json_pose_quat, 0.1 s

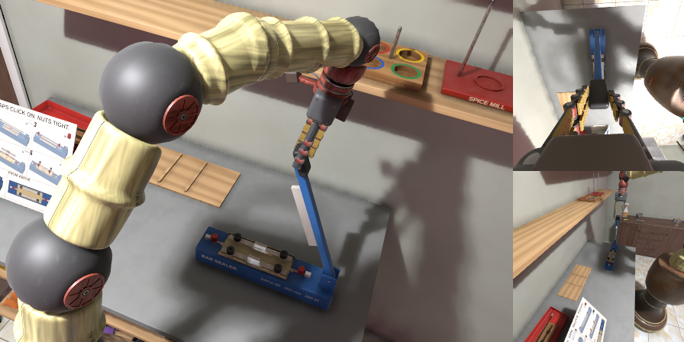R 599 -151 472, -1 17 -99, -100 -7 0, 40. Base. Camera -122 -318 1081, 69 26 -68, 43 -90 9
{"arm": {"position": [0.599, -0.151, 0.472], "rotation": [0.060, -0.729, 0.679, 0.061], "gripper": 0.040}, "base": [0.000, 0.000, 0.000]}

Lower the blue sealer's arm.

{"arm": {"position": [0.594, -0.096, 0.443], "rotation": [0.056, -0.731, 0.678, 0.061], "gripper": 0.030}}
